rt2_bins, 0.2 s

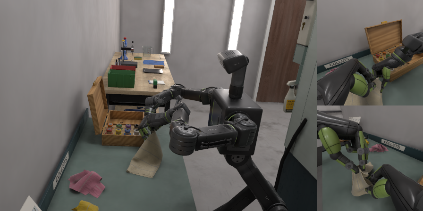R 408 -60 96, -39 47 -79, 80 60 -4, 0, tips 14 38 125, 24 47 125, 6 50 126, -10 41 57, -21 41 52. L 404 -39 175, 9 -49 -87, -98 12 -16, 0, tips 15 -32 124, 23 -46 124, 6 -46 125, -10 -43 56, -22 -41 51. Base. Camera 484 1286 792, -7 -93 -35, -100 5 7

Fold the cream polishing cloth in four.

0 128 128 126 128 128 128 255 128 128 128 128 128 128 128 128 128 128 129 127 128 128 128 128 128 128 128 128 128 255 128 128 128 128 128 128 128 128 128 128 128 128 128 128 128 128 128 128
